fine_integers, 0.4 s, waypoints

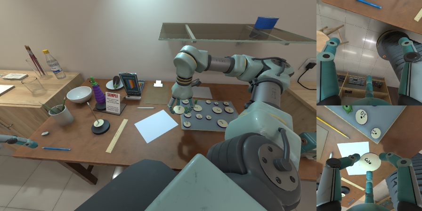R 326 -400 146, 0 -1 -100, -76 65 -1, 52, tips 0 -33 146, 31 17 147, -29 17 146. L 480 199 210, 0 0 -100, 0 -100 0, 142, tips 0 82 147, 71 -41 147, -71 -41 147. Base. Head -41 43. Camera 87 -56 549, 55 -48 -69, -66 -75 0
32562,-40007,14634,-13142,28534,-129,5229,0,-3289,14634,3087,1746,14655,-2932,1737,14647,47960,19928,21049,-31400,-4,30,14210,0,8201,14657,7109,-4105,14653,-7107,-4105,14653,0,0,0,-7189,7513

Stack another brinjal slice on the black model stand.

41611,-27805,22741,-10037,29697,-30,3755,0,-2912,14539,2570,1474,14543,-2384,1492,14529,47958,19958,21042,-31414,-5,38,14210,0,8202,14656,7109,-4105,14653,-7109,-4106,14653,7,13,5,-7186,7513
